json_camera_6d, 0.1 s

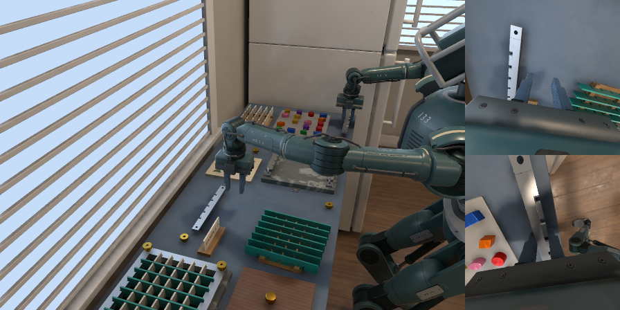R 514 -152 1762, 2 86 51, 94 16 -30, 22. L 8 104 1243, 1 86 50, 94 16 -30, 36. Base. Camera 799, -1 -86 -51
{"right": {"position": [0.514, -0.152, 1.762], "rotation": [0.344, -0.481, 0.806, 0.939, 0.162, -0.304], "gripper": 0.022}, "left": {"position": [0.008, 0.104, 1.243], "rotation": [0.342, -0.476, 0.810, 0.940, 0.164, -0.301], "gripper": 0.036}, "base": [0.000, 0.000, 0.000]}

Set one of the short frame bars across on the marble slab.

{"right": {"position": [0.509, -0.184, 1.739], "rotation": [0.377, -0.475, 0.795, 0.926, 0.179, -0.332], "gripper": 0.010}, "left": {"position": [0.008, 0.104, 1.243], "rotation": [0.342, -0.476, 0.810, 0.940, 0.164, -0.301], "gripper": 0.036}, "base": [0.000, 0.000, 0.000]}
